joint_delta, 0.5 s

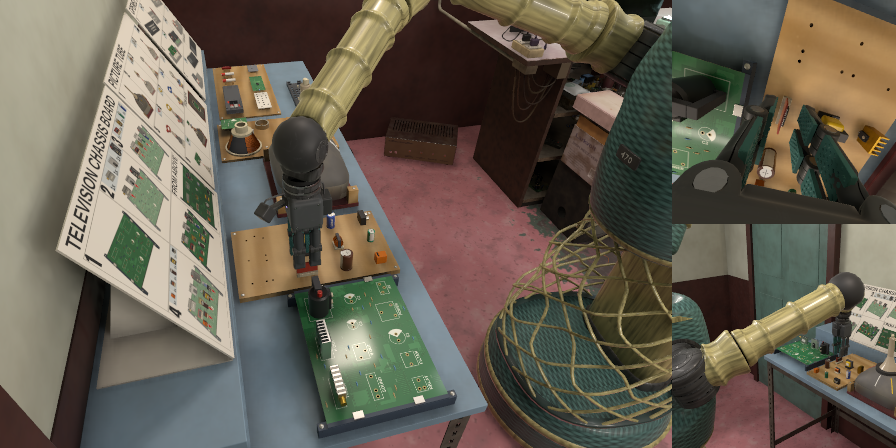R joints 112 9 52 75 -56 -66 45, 862 57 61, 0 1 -100, 10 -99 -1, 27. Torso joints 518. Camera 913 668 658, -13 -75 -65, -99 16 2

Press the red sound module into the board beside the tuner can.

R494495490499496511507500
